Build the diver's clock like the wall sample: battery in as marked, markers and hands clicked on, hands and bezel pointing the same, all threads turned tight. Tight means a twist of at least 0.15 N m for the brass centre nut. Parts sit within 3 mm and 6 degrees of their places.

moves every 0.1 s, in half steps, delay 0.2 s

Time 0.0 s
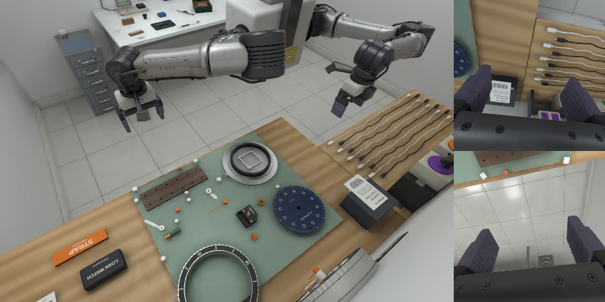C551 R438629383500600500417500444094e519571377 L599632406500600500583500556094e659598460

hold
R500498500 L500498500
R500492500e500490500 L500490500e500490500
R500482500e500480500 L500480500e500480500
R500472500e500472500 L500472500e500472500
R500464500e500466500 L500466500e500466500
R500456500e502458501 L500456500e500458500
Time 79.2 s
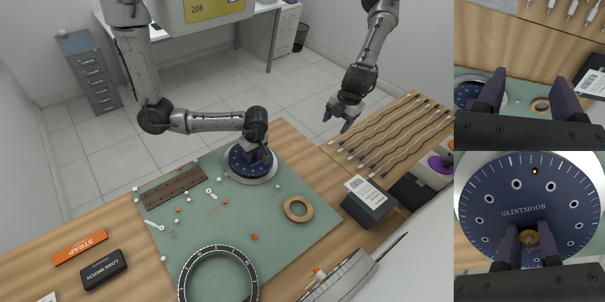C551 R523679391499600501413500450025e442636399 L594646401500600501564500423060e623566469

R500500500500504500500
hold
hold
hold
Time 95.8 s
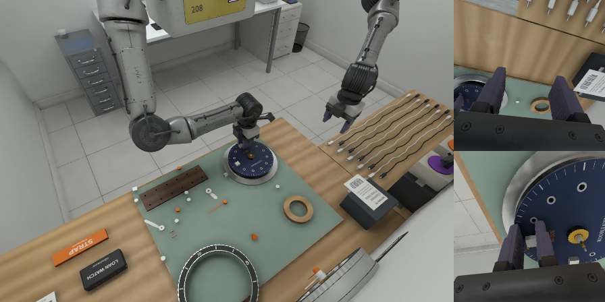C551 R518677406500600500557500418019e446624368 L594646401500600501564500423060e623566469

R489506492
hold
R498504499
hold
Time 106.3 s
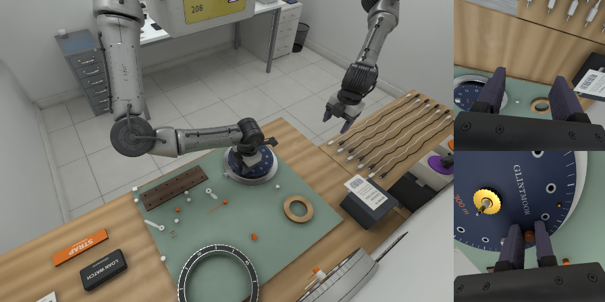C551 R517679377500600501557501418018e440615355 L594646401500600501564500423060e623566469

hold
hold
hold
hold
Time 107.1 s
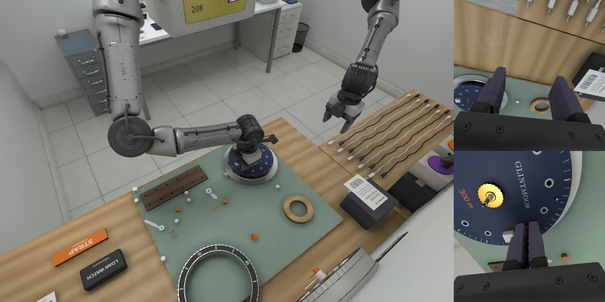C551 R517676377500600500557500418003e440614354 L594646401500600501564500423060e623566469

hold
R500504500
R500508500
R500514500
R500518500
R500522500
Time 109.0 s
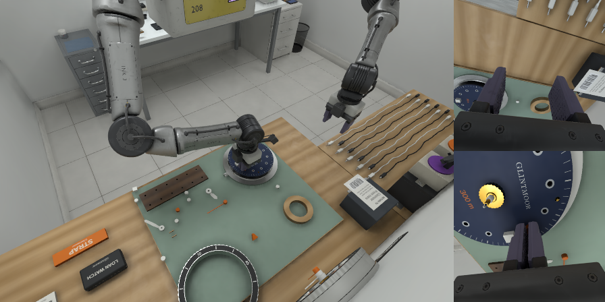C551 R517675377500600500556500417003e440614354 L594646401500600501564500423060e623566469

R587482460500522500500
R598494456500526500500
R590512457500524500500
R575526463498520499500
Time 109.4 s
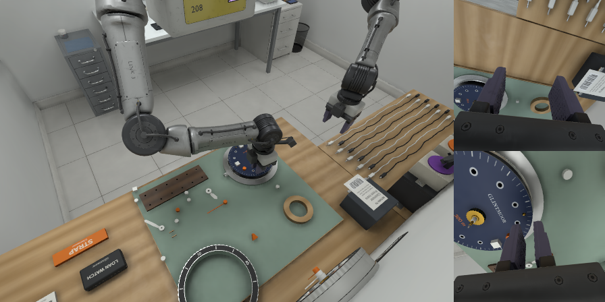C551 R528670371500600500548500412015e449612354 L594646401500600501564500423060e623566469

R551532476498514499500
R534526485498508499500
R516514492500504500500
R505504496
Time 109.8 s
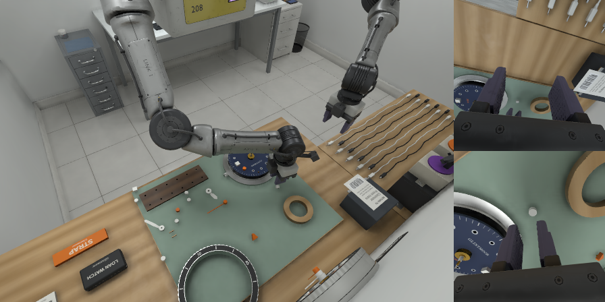C551 R545675364500600500534500406022e465612358 L594646401500600501564500423060e623566469

hold
hold
hold
hold
R500516500
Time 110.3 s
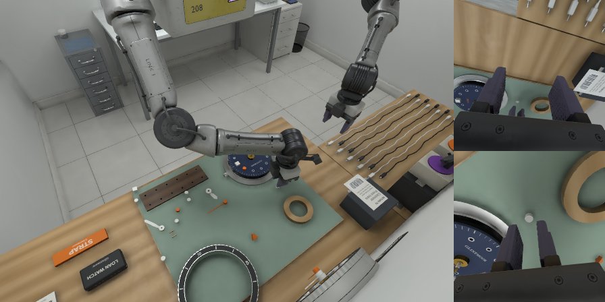C551 R547676363500600500533500405022e467612359 L594646401500600501564500423060e623566469

R498530499
R499536502
R499534502
R500532500
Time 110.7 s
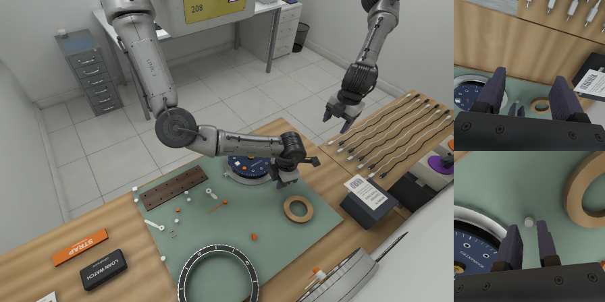C551 R546680363500600500533500405022e467612360 L594646401500600501564500423060e623566469

R500526500
R500514500
hold
R500500500
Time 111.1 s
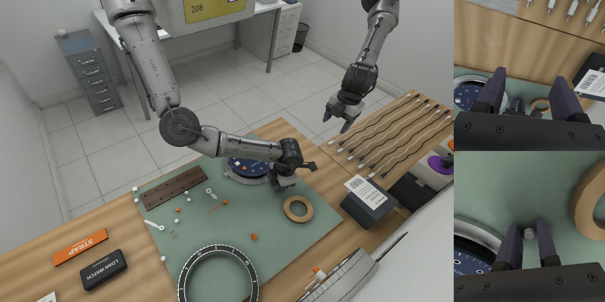C551 R546686363500600500533500405022e469614363 L594646401500600501564500423060e623566469

R500500500500500500477
hold
hold
hold
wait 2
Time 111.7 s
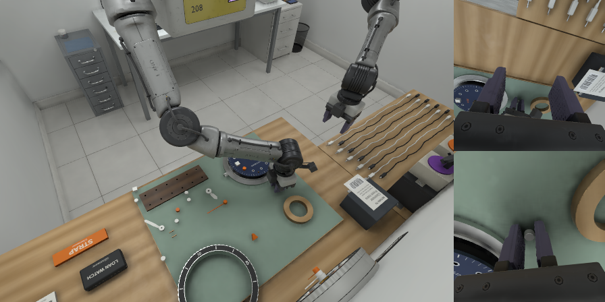C551 R546687363500600500533500405013e469614364 L594646401500600501564500423060e623566469

hold
hold
R499484502
R494466505
R474452518
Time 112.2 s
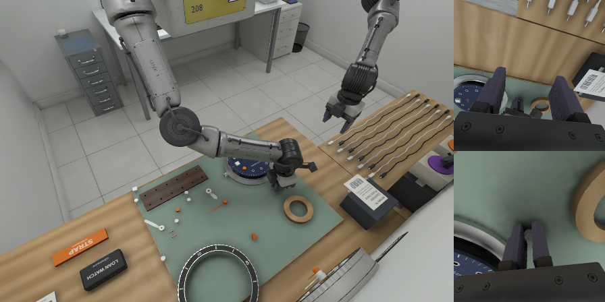C551 R546686363500600500533500405011e469614363 L594646401500600501564500423060e623566469

R449448534e440500470
R424456551500500500500
R410468560
R401486569
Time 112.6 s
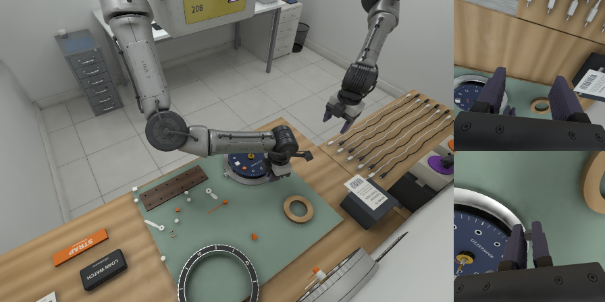C551 R539676368500600500533499405011e461614359 L594646401500600501564500423060e623566469

R401498573
R408506566
R421510556
R443518540
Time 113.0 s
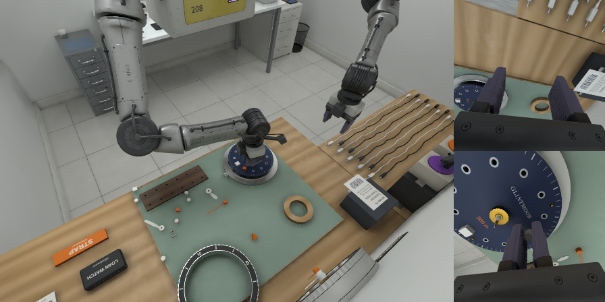C551 R521673380501600499532499405011e443617358 L594646401500600501564500423060e623566470

R466522525
R484516511
hold
hold
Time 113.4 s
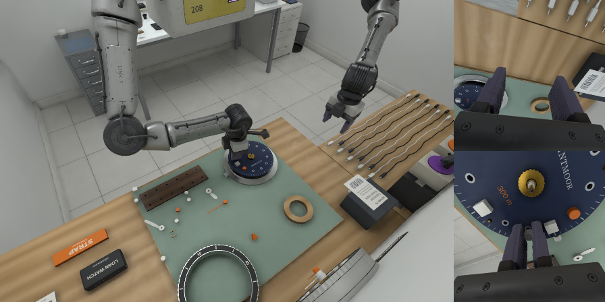C551 R509676389500600500533500405011e433619360 L594646401500600501564500423060e623566469

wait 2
R502504501500498500500
R501508498
R501508498
R500506500
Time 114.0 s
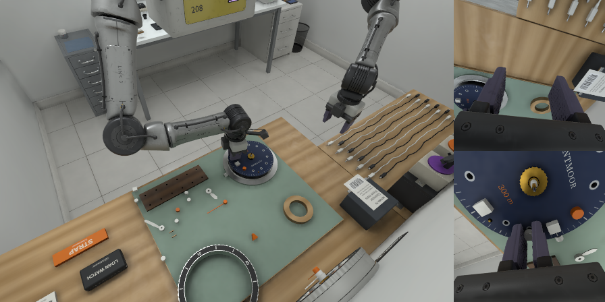C551 R508677389500600500533500406011e432619361 L594646401500600501564500423060e623566469

R499506502
R500504500
hold
hold
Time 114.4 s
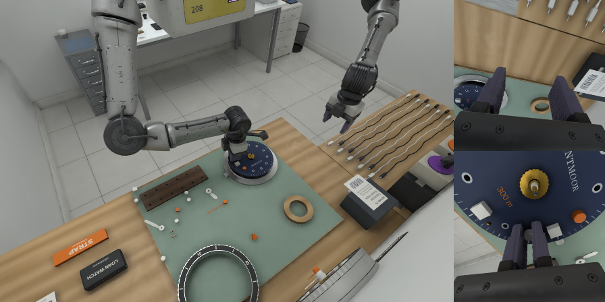C551 R508679389500600500533500406011e432620361 L594646401500600501564500423060e623566469

R500510500
R500516500502500501500
R500522500
R500526500
R500526500
R500524500
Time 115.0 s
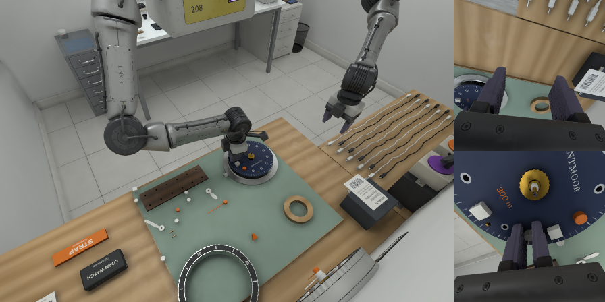C551 R508679389500600501533501406011e433620361 L594646401500600500564500423060e623566469

R500512500500500500500
R500502500500500500510
R500500500500500500506
hold
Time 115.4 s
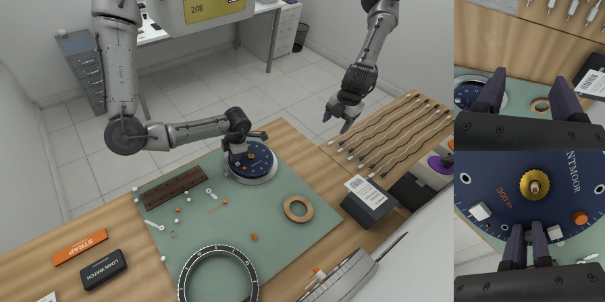C551 R508679389500600500534500406011e433620361 L594646401500600501564500423060e623566469

hold
hold
hold
hold
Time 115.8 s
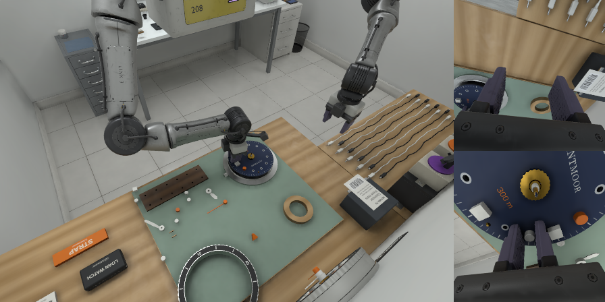C551 R508679389500600500534500406017e432620361 L594646401500600501564500423060e623566470

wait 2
R498482499500500500506
R492466491500504500500
R469464462500514500500e465474474
R445472434500524500500
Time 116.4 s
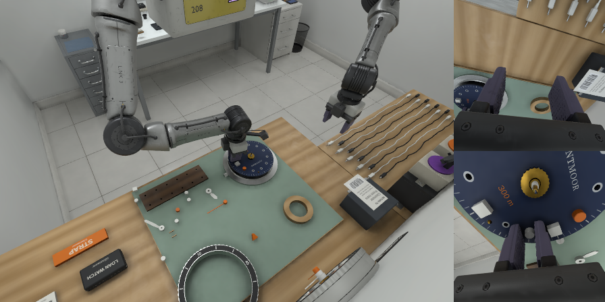C551 R508677389500600500533500406017e432620361 L594646401500600501564500423060e623566469

R425482414500530500500
R417490408500534500500
R415498404500536500500
R417504403500536500500
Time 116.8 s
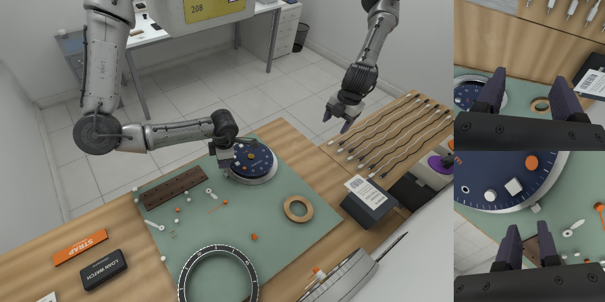C551 R496671375500600500516500401023e420613355 L594646401500600500564500423060e623566469

R423514410500534500500
R431522421500530500500
R450524440500522500500
R467518460500514500500
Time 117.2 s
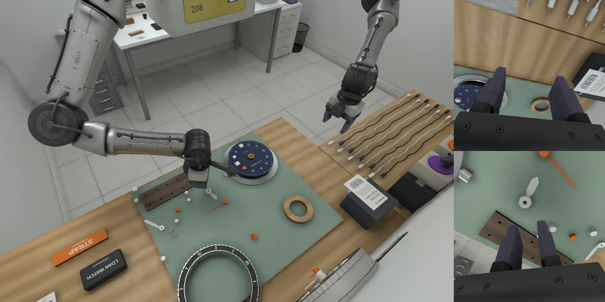C551 R480672357500600500493500400023e402603353 L594646401500600500564500423060e623566469

R486510482
R496504495499502502500
hold
hold
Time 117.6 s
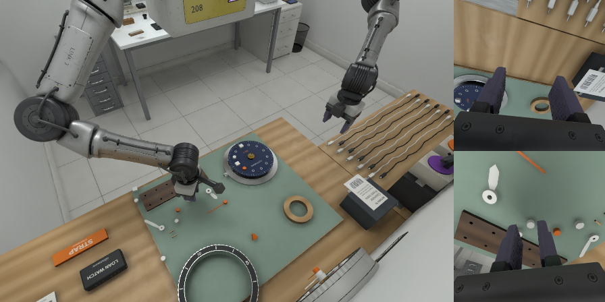C551 R473676348500600500481501402023e397600353 L594646401500600501564500423060e623566469

R500514500
R499530502
R499536502
R499534502
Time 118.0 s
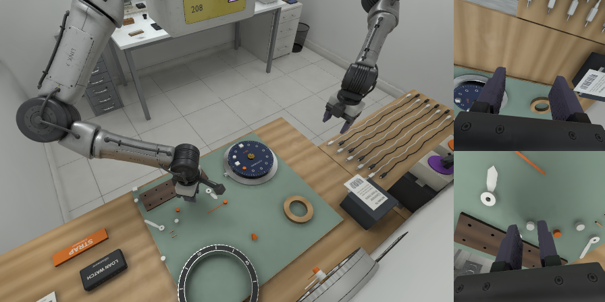C551 R473678348500600500481500402023e397601353 L594646401500600501564500423060e623566469

R500530500
R500526500
R500514500
R500504500
